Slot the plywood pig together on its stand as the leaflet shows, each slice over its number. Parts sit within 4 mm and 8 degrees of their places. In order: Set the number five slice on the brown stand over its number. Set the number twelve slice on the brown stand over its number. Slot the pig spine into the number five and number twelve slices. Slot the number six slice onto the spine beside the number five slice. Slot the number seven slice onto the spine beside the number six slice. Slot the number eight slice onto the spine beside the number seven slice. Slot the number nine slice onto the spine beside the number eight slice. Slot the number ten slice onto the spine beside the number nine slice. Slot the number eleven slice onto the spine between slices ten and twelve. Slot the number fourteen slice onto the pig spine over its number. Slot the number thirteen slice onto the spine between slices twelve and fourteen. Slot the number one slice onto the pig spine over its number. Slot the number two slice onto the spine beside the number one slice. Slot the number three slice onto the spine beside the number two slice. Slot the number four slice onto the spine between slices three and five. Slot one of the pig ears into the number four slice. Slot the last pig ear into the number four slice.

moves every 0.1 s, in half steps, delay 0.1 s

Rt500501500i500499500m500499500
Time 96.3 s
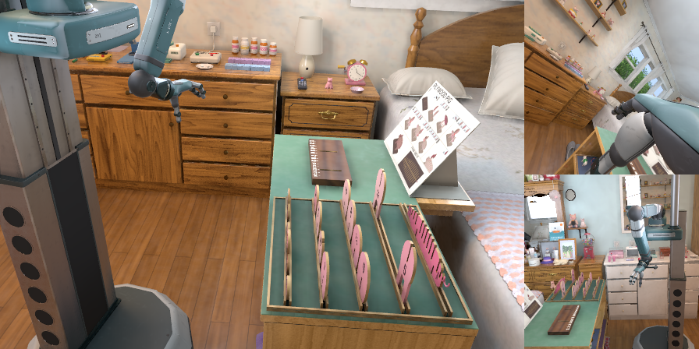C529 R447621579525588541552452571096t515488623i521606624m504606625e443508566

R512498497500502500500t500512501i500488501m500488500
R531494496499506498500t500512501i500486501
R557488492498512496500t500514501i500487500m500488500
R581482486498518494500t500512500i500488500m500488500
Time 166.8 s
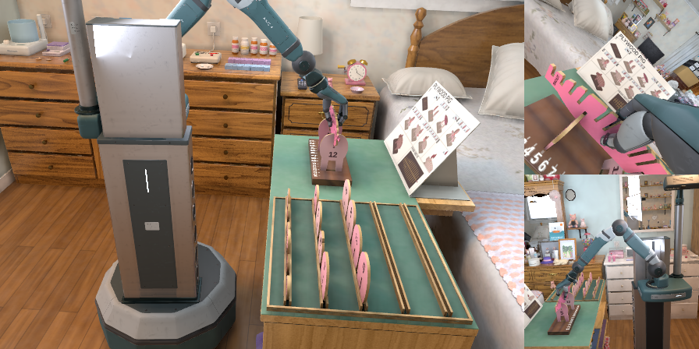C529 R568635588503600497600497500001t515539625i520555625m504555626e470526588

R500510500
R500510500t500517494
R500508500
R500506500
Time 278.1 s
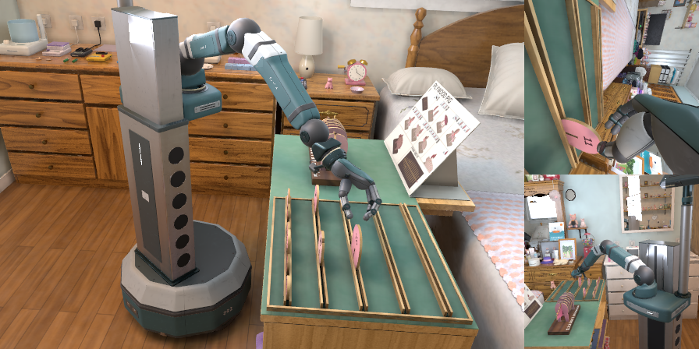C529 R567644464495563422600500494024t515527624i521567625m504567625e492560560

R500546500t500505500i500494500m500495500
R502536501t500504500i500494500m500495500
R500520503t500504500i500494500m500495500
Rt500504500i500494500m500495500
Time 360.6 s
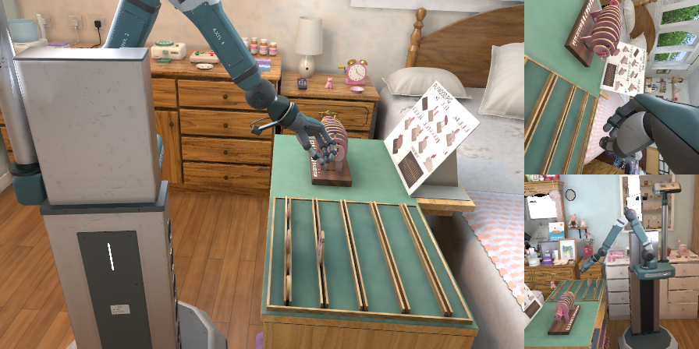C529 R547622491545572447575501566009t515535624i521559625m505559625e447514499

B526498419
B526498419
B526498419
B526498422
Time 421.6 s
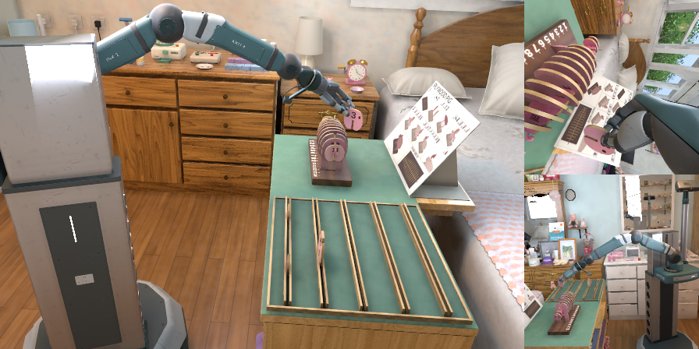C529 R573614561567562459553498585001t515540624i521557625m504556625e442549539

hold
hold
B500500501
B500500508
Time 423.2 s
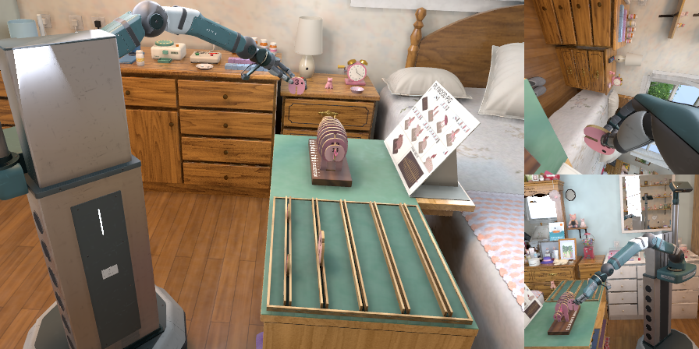C529 R531614643579561493511497599001t515540624i521557625m504556625e424551566

B498500507
R504500498 B489500503
B476500504
B462500506
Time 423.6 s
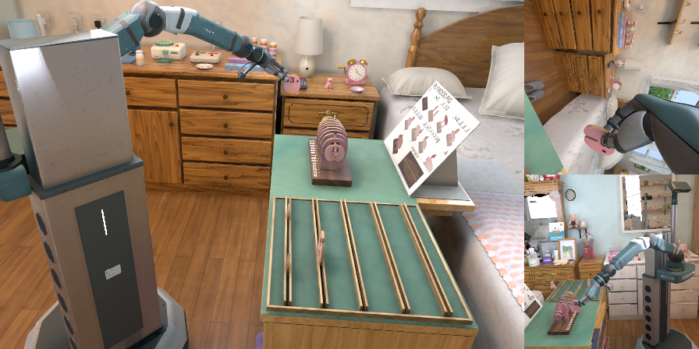C529 R529614646579561495508498600001t515540624i521557625m504556625e423552566

B451500508
B443499511
B438499513
B434499513
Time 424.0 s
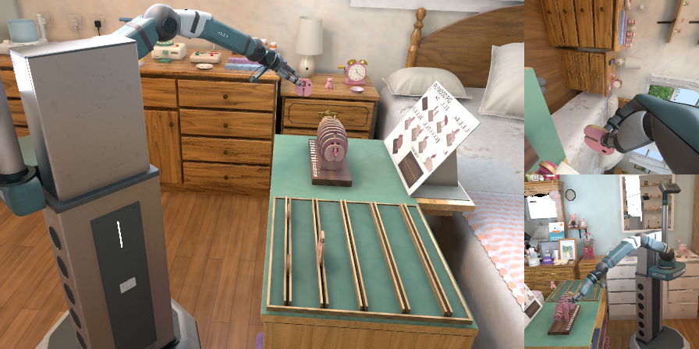C529 R540614635579561497505498600001t515540624i521557625m504556625e435552554

B433499512
B437499513
B442499512
B451500510
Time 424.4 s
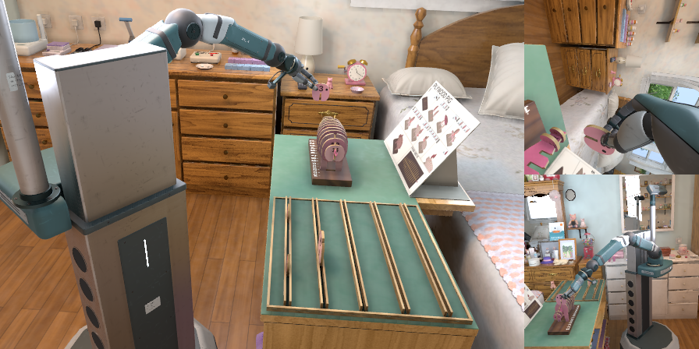C529 R555614622579561500501497600001t515540624i521557625m504556625e453552537

B461500507
B473500506
B486500504
hold
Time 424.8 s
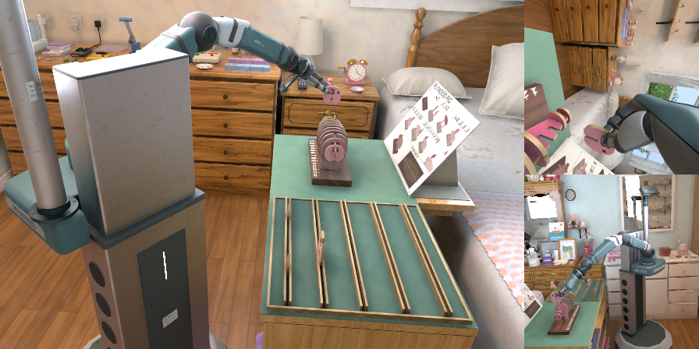C529 R563614615579561502499497600001t515540624i521557625m504556625e464552527

hold
hold
hold
hold
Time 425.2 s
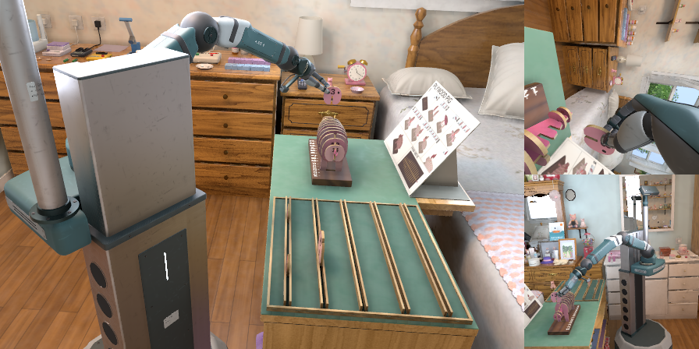C529 R563614615579561502499498600001t515540624i521557625m504556625e465552527

hold
R498512493496500502500
R498526487493498502500
R497540489492498500500
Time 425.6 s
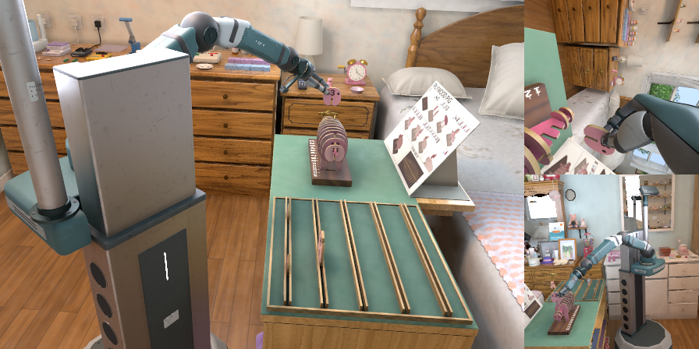C529 R563616614578562501499499600001t515540624i521557625m504556625e465552527

R498546493494498500500
R498542496
R500532497
R500516500
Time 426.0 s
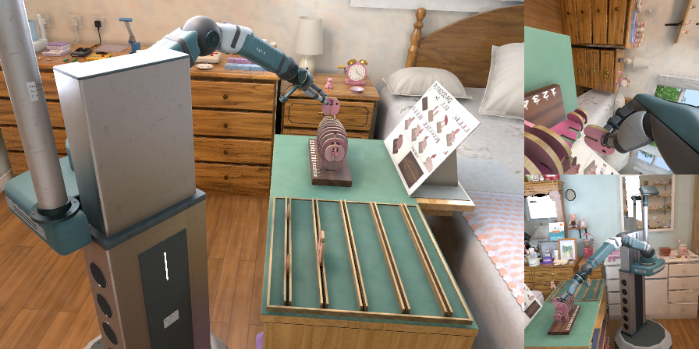C529 R562625613578562500498503600001t515540624i521557625m504556625e466554527

R500506500
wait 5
R501500499
hold
hold
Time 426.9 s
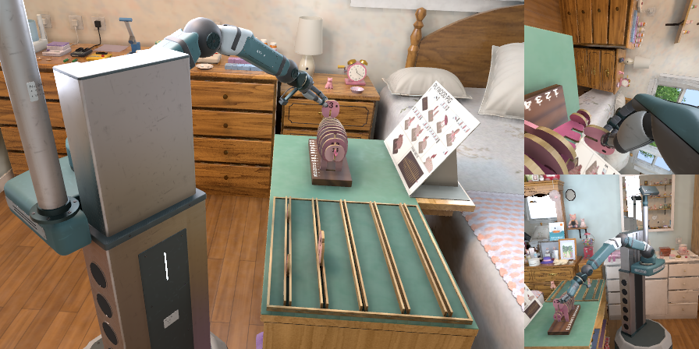C529 R562626613578562500498503600001t515540624i521557625m504556625e466555528

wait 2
R499504499
R499516499
R500526500
R500532500
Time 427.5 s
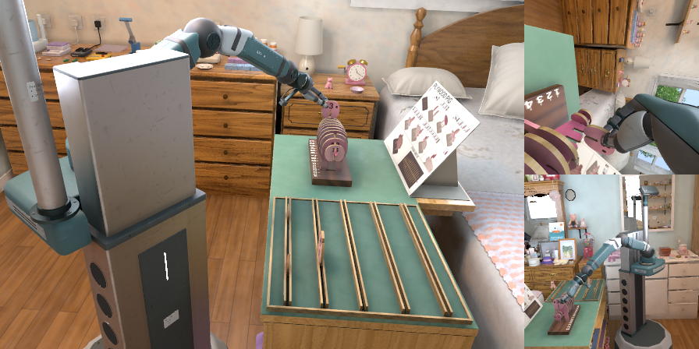C529 R562628613578562500498503600001t515540624i521557625m504556625e466556528

R500530500
R500520500
hold
hold
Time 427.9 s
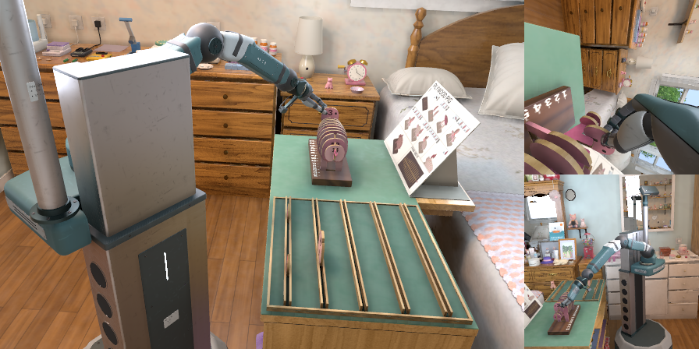C529 R563634613578562500498503600001t515540624i521557625m504556625e467559529

hold
hold
R500500500
R500504500
R500516500
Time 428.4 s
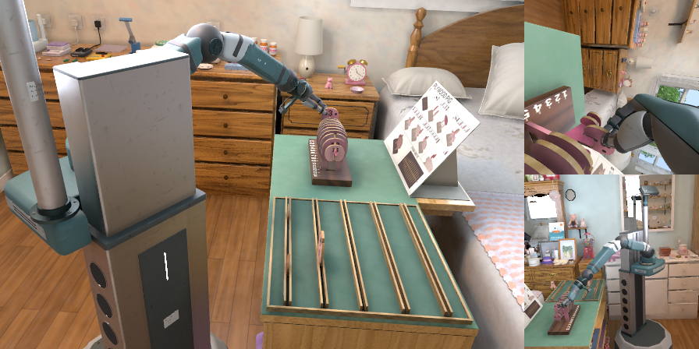C529 R563634613578562500498503600001t515540624i521557625m504556625e467559529

R500528500
R500536500
R499536499
R499522499
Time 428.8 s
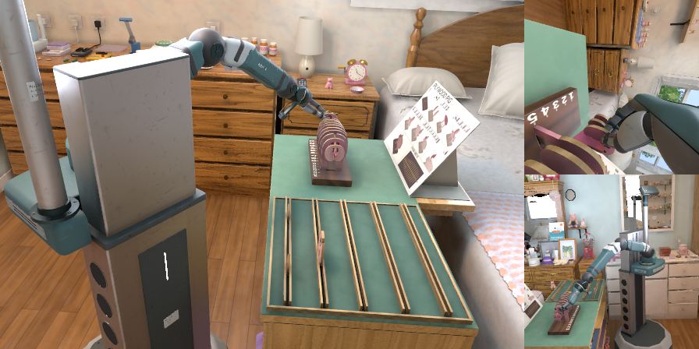C529 R563640613578562500498503600001t515540624i521557625m504556625e468562529

hold
R500500500
hold
Rt500512496i500492497m500495498
Rt500504499i500497499m500498499
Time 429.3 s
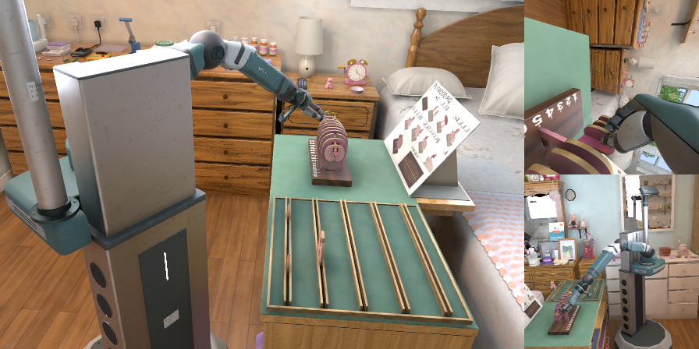C529 R563642613578562500498503600001t515540624i521557625m504556625e469564530

Rt500499500i500501500m500501500
R499498501t500497500i500504500m500503500
R496496502m500503500
R485484502500498500500
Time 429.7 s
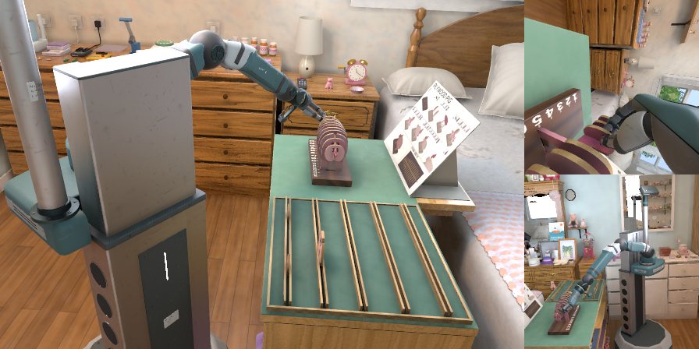C529 R562641613578562500498503600006t515537625i521559625m504558625e469563530

R475468501t500498500i500499500
R476442500500498500500
R484426497
R484428475501502501500
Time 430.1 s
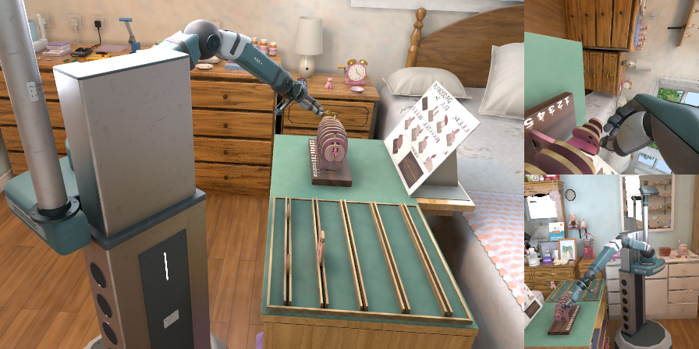C529 R558633613578562501497502600008t515536625i521559625m504559626e466557529

R482440451503506503500
R482462439503506503500
R485480444501506501500
R492496466
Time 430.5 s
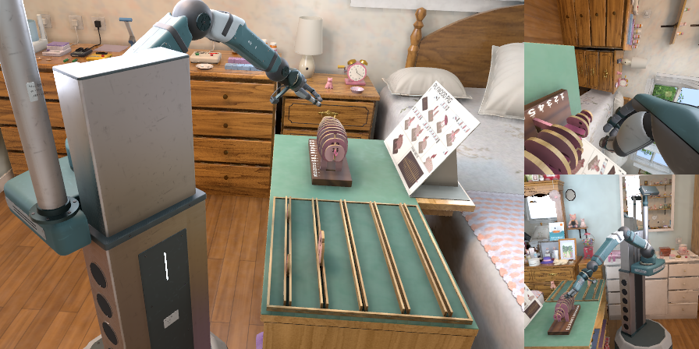C529 R554622604578563500500500600008t515535625i521559625m504559626e461543523

R499500486
R501500496
hold
B500500499
B502500496
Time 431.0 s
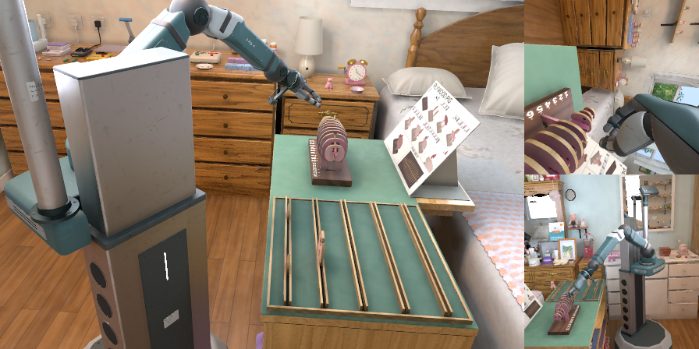C529 R554622601578563499501500600008t515535625i521559625m504559626e460540520

B506500491
B511500483
B516500476
R501500498 B520499469
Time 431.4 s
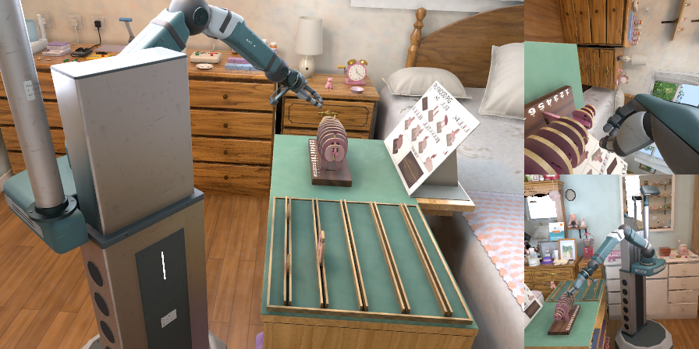C529 R555622599578563497503500600008t515535625i521559625m504559626e460540521

B524499463
B528499457
B533499452
R500500500 B537498445
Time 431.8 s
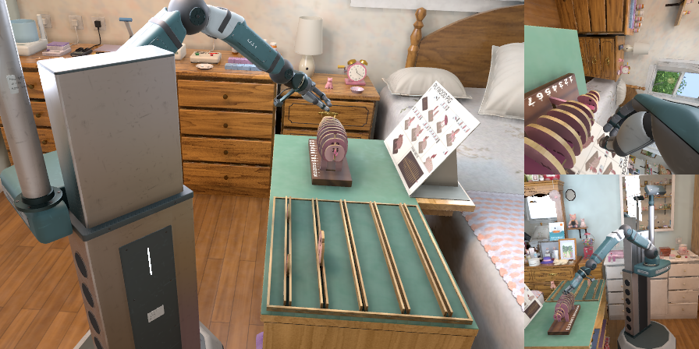C529 R562622591577563489514501599008t515535625i521559625m504559626e459540523

B540498439
R501500498 B543497435
R501500498500500500500 B546497430
B549497427
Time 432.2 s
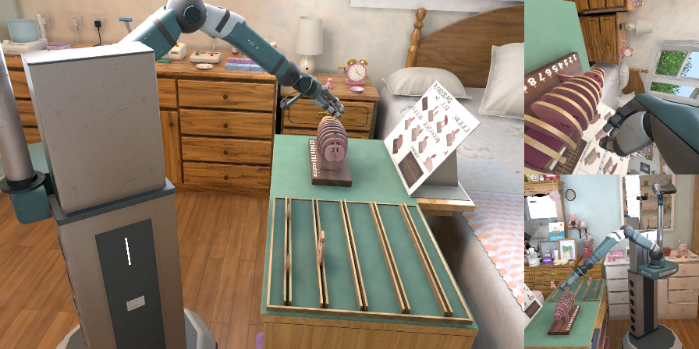C529 R570622576574563476531501595008t515535625i521559625m504559626e457540528

B552496424
B554496419
B555496418
B557495416
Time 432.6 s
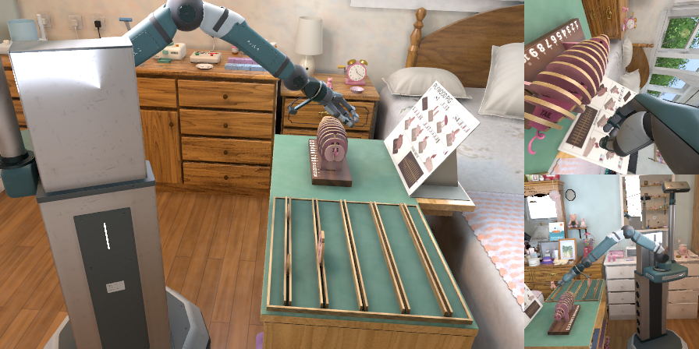C529 R577622556567563460551501586008t515535625i521559625m504559626e456540534

B558495413
B559495413
B559495414
R502500498 B558495413
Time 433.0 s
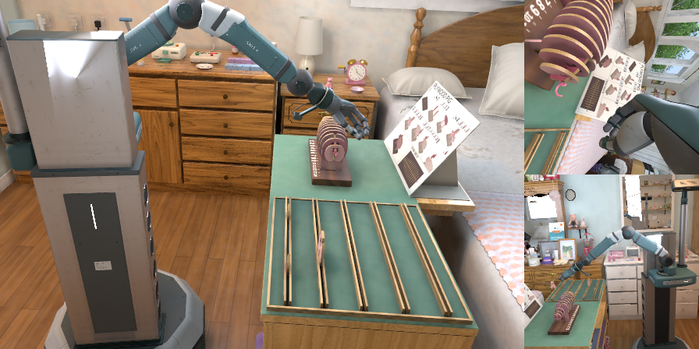C529 R579622533554563444571501570008t515535625i521559625m504559626e456540542

B557495414
R500500498 B557495415
B556495417
B555495419
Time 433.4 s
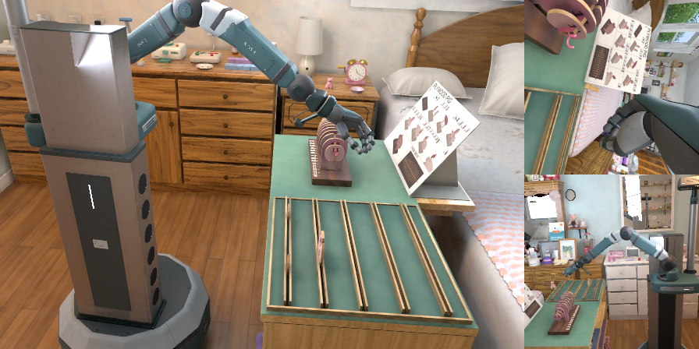C529 R575622509539563433587501550008t515535625i521559625m504559626e458540548

B552495423
B551496426
B548496431
R501500502 B545496435
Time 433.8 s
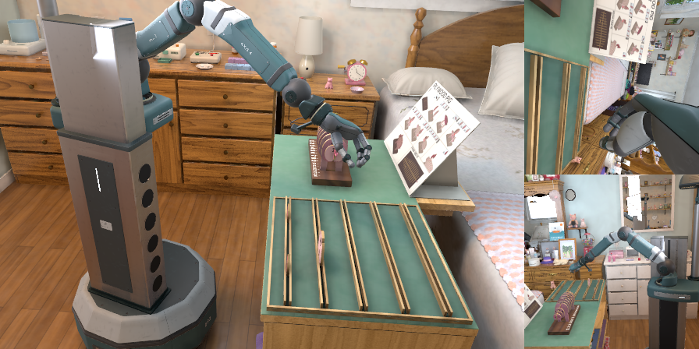C529 R565622488522563425596501528008t515535625i521559625m504559626e461540554

B541497438
B538497445
B534497451
B530498457
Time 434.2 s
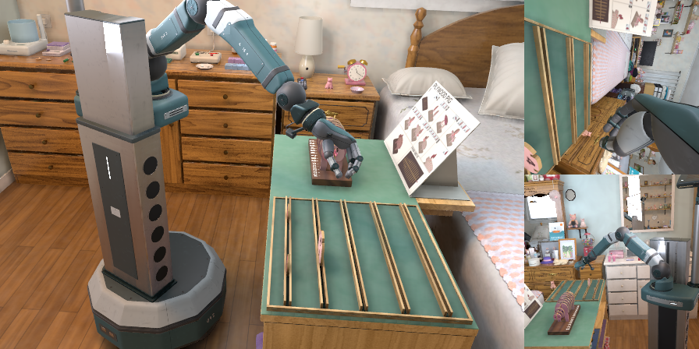C529 R555622475508563423599501510008t515535625i521559625m504559626e465540558

R500500500 B526498465
B522498471
R500500500 B518499477
R502500501 B513499484
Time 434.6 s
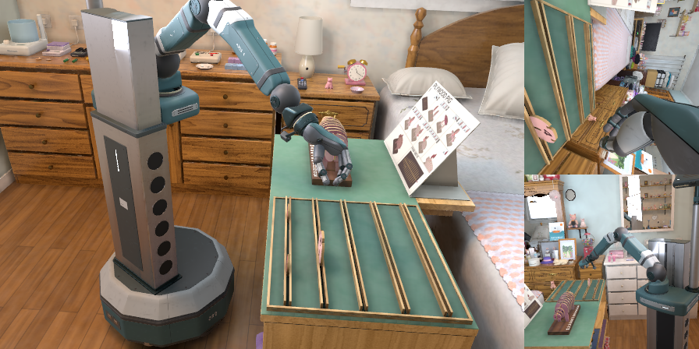C529 R547622466498563422600501498008t515535625i521559625m504559626e468540560

B508499489
hold
hold
hold
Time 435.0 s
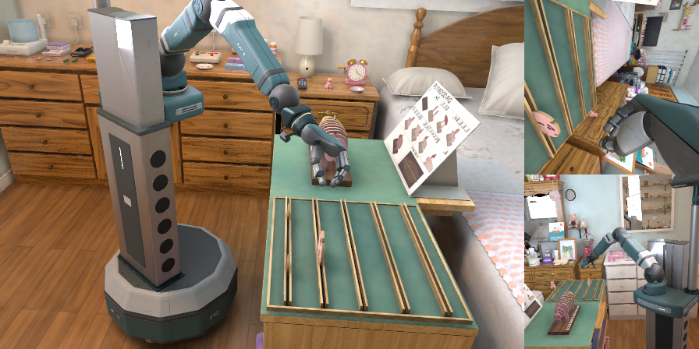C529 R546622465496563422600501495008t515535625i521559625m504559626e469540562

hold
hold
hold
hold
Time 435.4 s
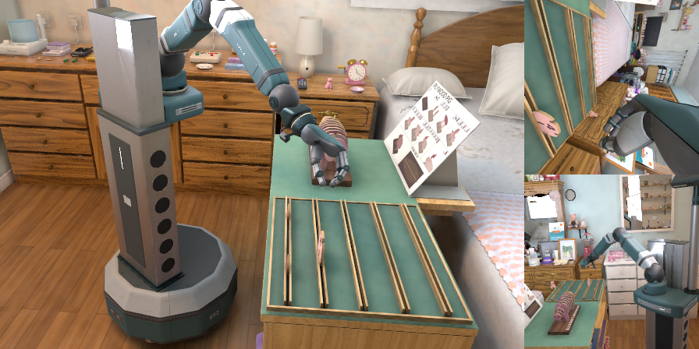C529 R546622465496563422600501495008t515535625i521559625m504559626e469540562

hold
hold
R500518500t500492500i500508501m500508500
R498540499
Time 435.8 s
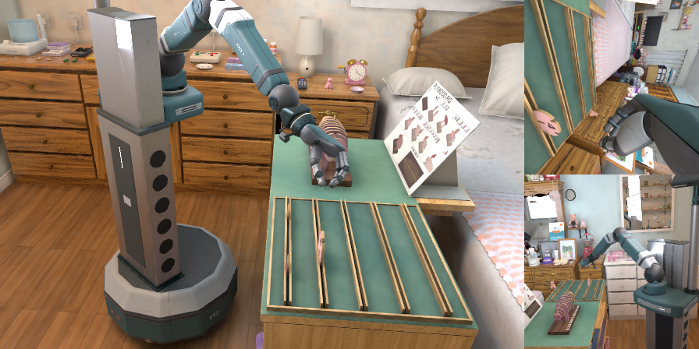C529 R545622465495563422600501495008t515535625i521559625m504559626e469540561

R500562497i500506500
R500576497
R500584497
R500582497
